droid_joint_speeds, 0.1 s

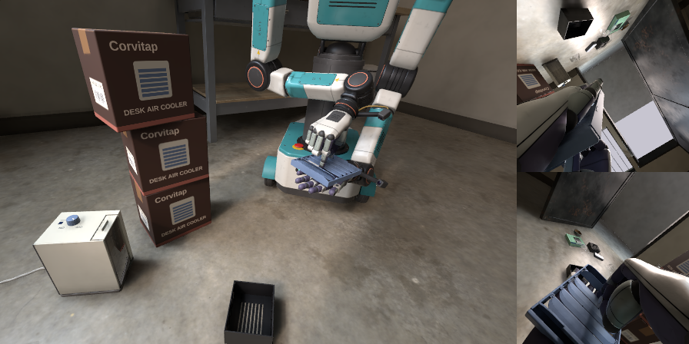R joints 10 10 -65 112 -61 -97 87, 331 -6 298, 16 -12 -98, 85 -49 20, 0, tips 21 45 80, 17 52 120, 6 37 87, -9 31 78, -19 33 71. L joints 1 -2 -13 67 153 -73 21, 366 19 332, 47 -21 86, -62 62 49, 27, tips 55 -104 74, 27 -140 93, 4 -151 96, -18 -143 92, -40 -121 80. Torso joints 8. Camera 919 -44 575, -85 -19 -49, -24 97 5

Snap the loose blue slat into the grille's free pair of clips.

[0.00, -0.01, -0.01, 0.01, -0.01, -0.01, 0.00, 1.00, 0.000, 0.000, 0.000, 0.001, -0.007, -0.012, 0.000, 0.000, 0.000, 0.000, 0.000, 0.000, 0.000, 0.000, 0.000, 0.00, 0.00, 0.00, 0.00, 0.00, 0.00, 0.00, 0.72, 0.000, 0.000, 0.000, 0.000, 0.000, 0.000, 0.000, 0.000, 0.000, 0.000, 0.000, 0.000, 0.000, 0.000, 0.000, 0.000]
